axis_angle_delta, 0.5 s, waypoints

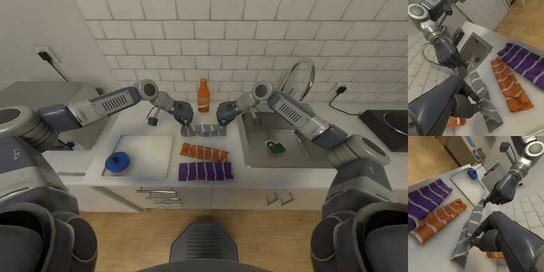R 550 -93 1072, 25 0 -97, 1 100 0, 0, tips 15 41 125, 16 56 127, 7 45 63, -10 43 56, -22 42 51. L 552 84 1071, 25 0 -97, 0 100 0, 0, tips 14 -39 125, 16 -53 126, 6 -45 62, -10 -43 56, -22 -42 51. Base. Head 0 52. Camera 111 0 1539, 62 0 -79, 0 -100 0

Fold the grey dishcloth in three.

right position: 0.0 0.1 0.0; thumb: 0.0 1.3 -0.4; index: 0.3 -1.6 -0.6; middle: 0.0 0.0 0.1; ring: 0.0 0.0 0.0; little: 0.0 0.0 0.0
left position: 0.1 0.1 0.0; gripper: 0.0; thumb: 0.2 -1.3 -0.4; index: 0.2 1.4 -0.5; middle: 0.0 0.0 0.0; ring: 0.0 0.0 0.0; little: 0.0 0.0 0.0
base: 0.0 0.0 0.0
